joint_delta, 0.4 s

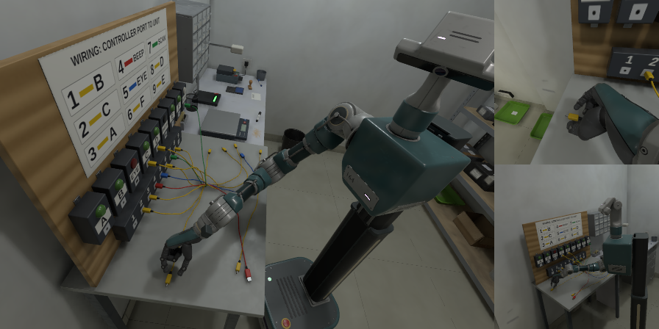R joints 25 20 -40 92 7 -54 83, 621 -9 833, 26 54 -80, 90 -43 0, 15, tips 15 26 125, 15 68 126, 7 43 74, -10 40 66, -21 39 60. Torso joints 731. Base. Camera 611 337 1562, -32 -69 -65, -94 30 15

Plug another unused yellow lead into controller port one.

R519500486420548580452499t500499500i500500500m500500500r500500500l500500500 B500500500
